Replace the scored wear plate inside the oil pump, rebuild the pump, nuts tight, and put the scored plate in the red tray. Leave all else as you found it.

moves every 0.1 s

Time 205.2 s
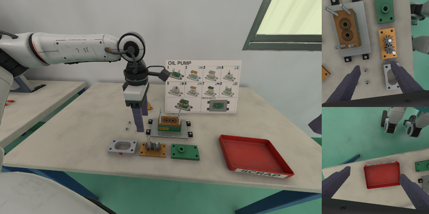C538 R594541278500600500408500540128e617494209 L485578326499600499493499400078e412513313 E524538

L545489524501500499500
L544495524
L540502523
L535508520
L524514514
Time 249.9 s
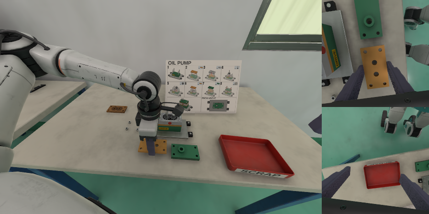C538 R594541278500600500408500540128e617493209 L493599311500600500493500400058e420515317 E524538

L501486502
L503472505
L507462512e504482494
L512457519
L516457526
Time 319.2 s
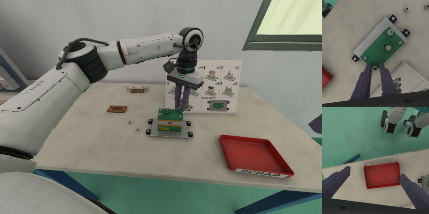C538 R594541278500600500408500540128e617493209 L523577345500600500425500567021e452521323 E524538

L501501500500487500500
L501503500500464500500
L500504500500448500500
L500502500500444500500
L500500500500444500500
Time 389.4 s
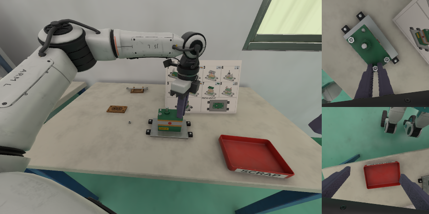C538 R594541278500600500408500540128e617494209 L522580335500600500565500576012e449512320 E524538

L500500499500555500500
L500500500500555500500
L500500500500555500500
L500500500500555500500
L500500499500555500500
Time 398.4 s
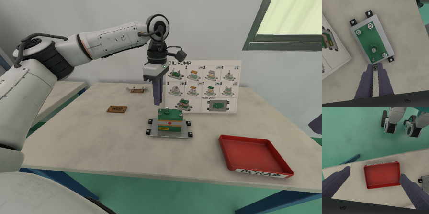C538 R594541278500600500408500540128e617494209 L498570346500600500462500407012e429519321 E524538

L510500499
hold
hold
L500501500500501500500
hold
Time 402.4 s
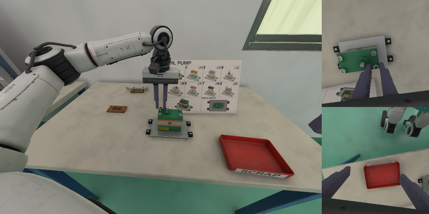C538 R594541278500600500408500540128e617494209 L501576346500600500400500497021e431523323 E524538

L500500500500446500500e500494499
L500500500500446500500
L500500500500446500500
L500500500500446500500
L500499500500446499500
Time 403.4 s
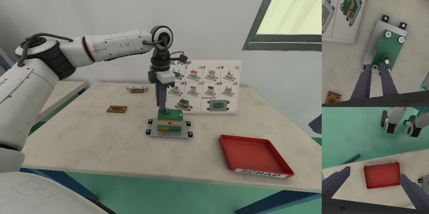C538 R594541278500600500408500540128e617494209 L501576346500600500552500414021e431518321 E524538

L500500499500446500500
L500500500500446500500e498492497
L500500501500446500500
L500500500500446500500
L500500500500446500500
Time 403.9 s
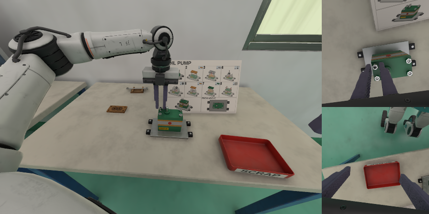C538 R594541278500600500408500540128e617494209 L501576346500600500600500501021e431515320 E524538

L500500500500446500500
L500500500500445500500
L500503500500444500500e500492497
L500507500500448500479
L500505500500468500500
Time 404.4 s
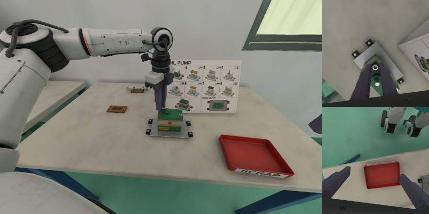C538 R594541278500600500408500540128e617494209 L501578346500600500549500587021e430512319 E524538

L500502500500489500500
hold
hold
hold
hold
hold
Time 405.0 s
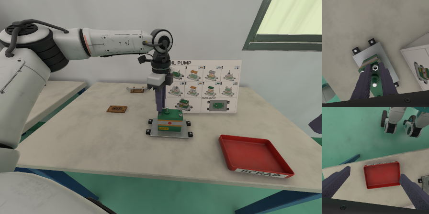C538 R594541278500600500408500540128e617493209 L501578346500600500541500591013e430512319 E524538

hold
hold
L500500500500504500500
L500500500500524500500
L500500500500546500500
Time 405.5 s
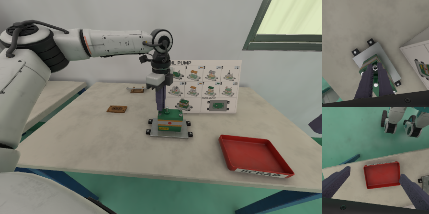C538 R594541278500600500408500540128e617493209 L501578346500600500555500583012e430512320 E524538

L500500500500555500500
L500500500500556500500
L500500501500556500500
L500500501500556500500e500503501
L501500501500557500500
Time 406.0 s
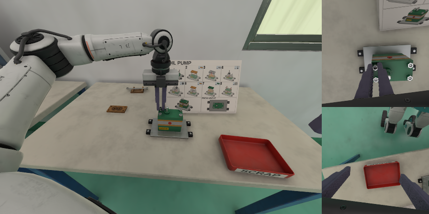C538 R594541278500600500408500540128e617494209 L501578346500600500600500492012e430516321 E524538

L501500501500557500500
L501500501500556499500
L501500501500557499500
L502500501500557499500
L502500500500556499500e501502501
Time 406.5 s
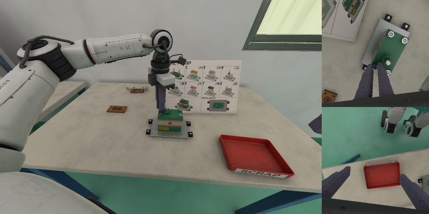C538 R594541278500600500408500540128e617494209 L500579346499600500538500408012e430520322 E524538

L502500500500557499500
L502500500500557499500
L502500500500557499500
L502500499500557500500
L502500499500557500500
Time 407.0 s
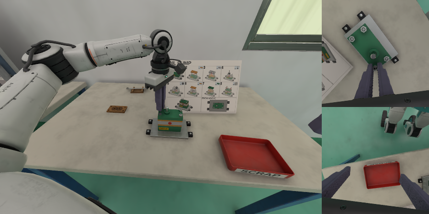C538 R594541278500600500408500540128e617494209 L500579346499600501436500423012e430522322 E524538

L502500499499557500500e500502500
L502500499499556500500
L502500498500556500500
L501500498500557500500
L501500498499557500500
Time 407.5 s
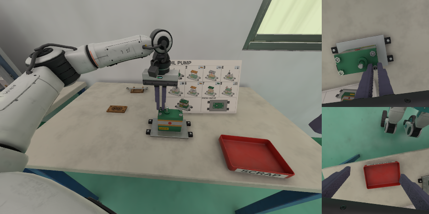C538 R594541278500600500408500540128e617493209 L501578346500600501402500521012e430524323 E524538

L501500498499557500500e500500500
L500500498500553500510
L500500498500533500505
hold
L500500499
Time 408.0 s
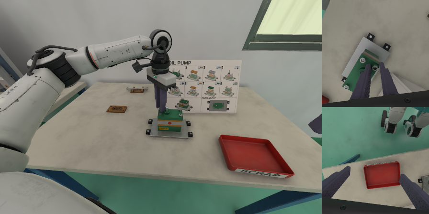C538 R594541278500600500408500540128e617493209 L501579346500600501441500581022e430525323 E524538

hold
hold
L500499499500498500500
L500495500500489500500
L500492500499476500504
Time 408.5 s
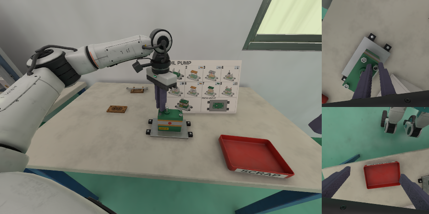C538 R594541278500600500408500540128e617494209 L501578346500600500435500576017e430524323 E524538

L500494500499462500500
L500498500500451500500
L500500500500447500500
L500500500500446500500
L500500500500446500500e500494499
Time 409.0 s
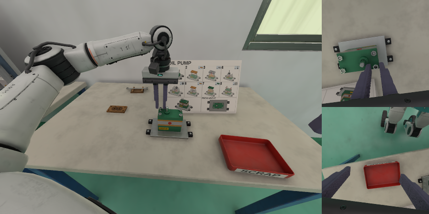C538 R594541278500600500408500540128e617494209 L501576346500600500400500497021e431523323 E524538

L500500500500446500500
L500500500500446500500
L500501500499446500500
L500500500500446500500
L500500500500446500500e499493498
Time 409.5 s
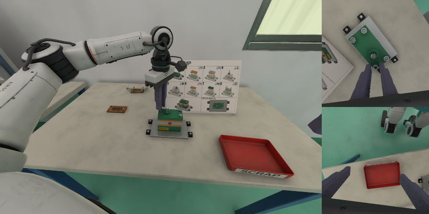C538 R594542278500600500408500540128e617494209 L501577346500600500443500418021e431521322 E524538

L500500500500446499500
L500500500500446499500
L500500500500446500500
L500500500500446500500
L501500500500446500500e501493498
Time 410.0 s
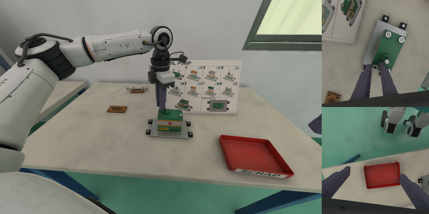C538 R594541278500600500408500540128e617494209 L501577346500600500552500415021e430518321 E524538

L500500500500446500500
L500499500500446500500
L500500499500446500500
L500500500500446500500
L500500500500446500500e500492497
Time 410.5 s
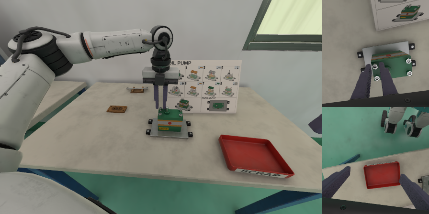C538 R594541278500600500408500540128e617494209 L501576346500600500600500502021e430515320 E524538

L500500500500446500500
L500500500500450500500
L500500500500469500500
hold
L500500500500499500500
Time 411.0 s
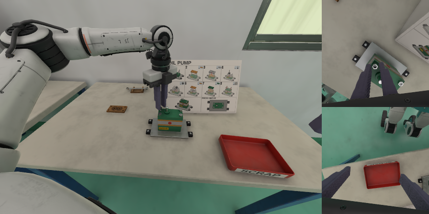C538 R594541278500600500408500540128e617493209 L501576346500600500576500565021e430512319 E524538

hold
L500501500500496500500
L500504500500476500500
L500508500500458500479
L500506500500469500500
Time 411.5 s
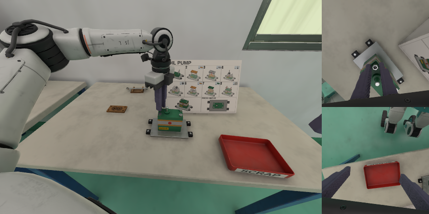C538 R594541278500600500408500540128e617493209 L501578346500600500549500587021e430512319 E524538

L500502500499489500500
hold
hold
hold
L500500500500504500500
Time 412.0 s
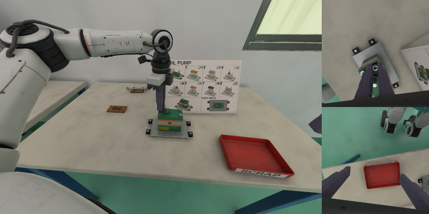C538 R594541278500600500408500540128e617493209 L501579346500600500541500591012e431512319 E524538

L500500500500524500500e499500500
L500500500500546500500
L500500500500555500500
L500500500500556500500
L500500500500557500500
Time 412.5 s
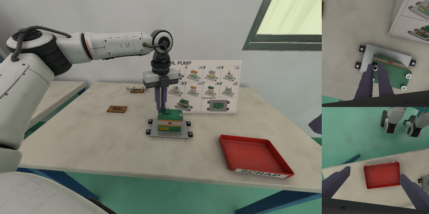C538 R594541278500600500408500540128e617494209 L501579346500600500597500524012e430515320 E524538

L501500501500557500500
L501500501500556500500e500503501
L501500501500556499500
L501500501500557499500
L501500501500557500500
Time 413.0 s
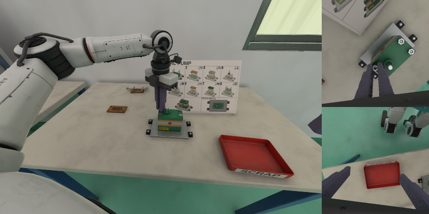C538 R594541278500600500408500540128e617494209 L500579346499600500566500425012e430518321 E524538

L502500500500557499500
L502500500500557499500
L502500500500556499500e499502500
L502500500500556499500
L502500500500557500500
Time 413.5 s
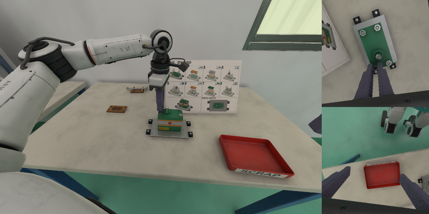C538 R594541278500600500408500540128e617494209 L500579346500600500475500403012e430520322 E524538

L502500499500557500500
L502500499500557499500
L502500499499557500500
L502500499500557500500e502502501
L502500499500557500500
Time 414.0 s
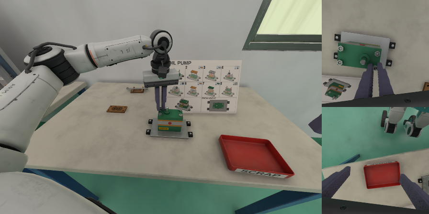C538 R594541278500600500408500540128e617493209 L501579346500600501402500478012e430523322 E524538

L501500498499557500500
L501500498499556500500
L501500498500556500500
L501500498500553500510e500500500
L500500499499533500505
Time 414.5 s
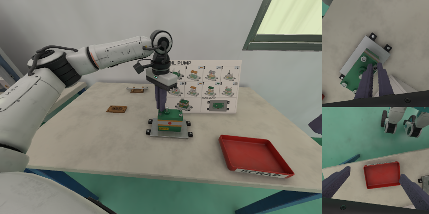C538 R594541278500600500408500540128e617494209 L501579346500600501434500575012e430525323 E524538

L500500499499511500500
hold
L501500498500500500500
hold
L500499499500498500500
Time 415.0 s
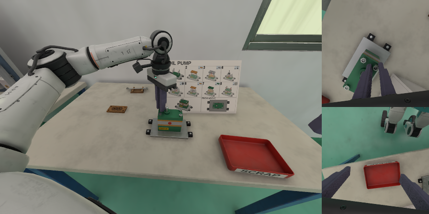C538 R594541278500600500408500540128e617494209 L501579346500600500441500581017e430525323 E524538

L500495500500488500500
L500491500500476500504
L500493500500462500500
L500498500500451500500
L500500500500447500500
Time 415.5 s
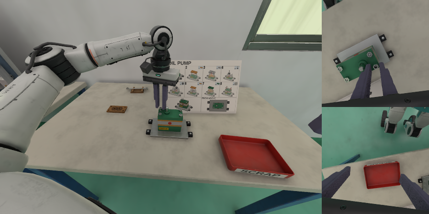C538 R594541278500600500408500540128e617494209 L501576346500600500404500528021e431523323 E524538

L500500500500446500500e501494499
L500500500500446500500
L500500500500446499500
L500500500500446499500
L500500500500446500500
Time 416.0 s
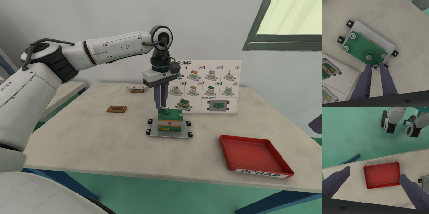C538 R594541278500600500408500540128e617494209 L501576346500600501427500431021e430521322 E524538

L500500500499446500500e500493498
L500500500500446500500
L500500500500446500500
L500500500500446500500
L500500500500446500500
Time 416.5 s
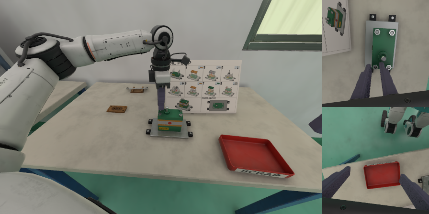C538 R594541278500600500408500540128e617493209 L501576346499600500523500403021e431518321 E524538

L500500499500446499500
L500500500500446499500e499492498
L500500500500446500500
L500500500500446500500
L500500500500446500500
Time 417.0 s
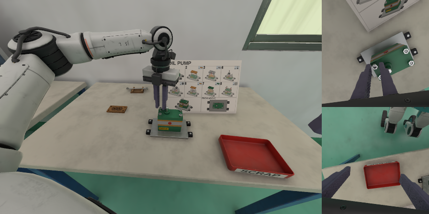C538 R594541278500600500408500540128e617494209 L501576346500600500596500471021e430515320 E524538

L500499500500446500500
L500500500500446500500
L500500500500446500500e501491497
L500501500500446500500
L500505500500445500500
